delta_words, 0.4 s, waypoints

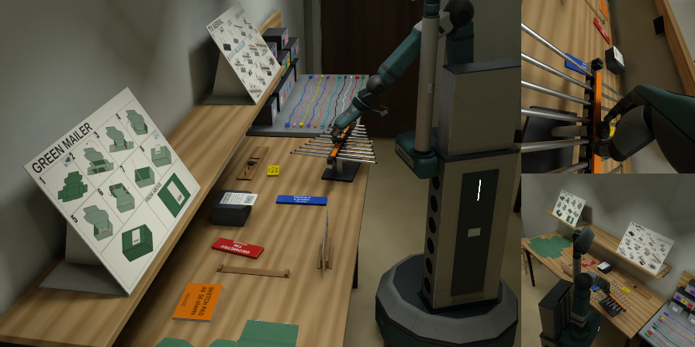R 235 872 1960, -20 92 33, -86 0 -51, 20, tips 15 22 124, 15 71 125, 6 43 74. Base. Camera 1025, -3 45 89, 100 7 0

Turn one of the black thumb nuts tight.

R right 0 close 9t500507501i500495500m500500500 B500500500
